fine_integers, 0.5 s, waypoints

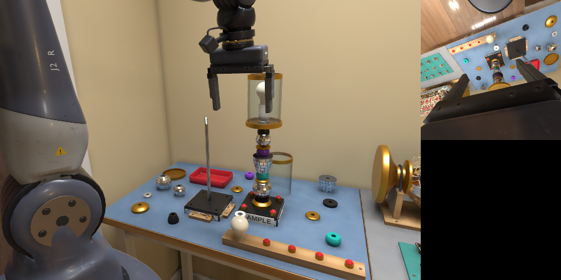R 413 -141 360, 14 -1 -99, -1 100 -1, 110. Base. Camera -122 -348 458, 84 45 -29, 46 -89 -4
41289,-14088,36042,-178,30055,-144,11000,0,0,0

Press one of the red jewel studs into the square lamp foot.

42551,-18746,23145,4792,32350,129,7167,-14,11,0
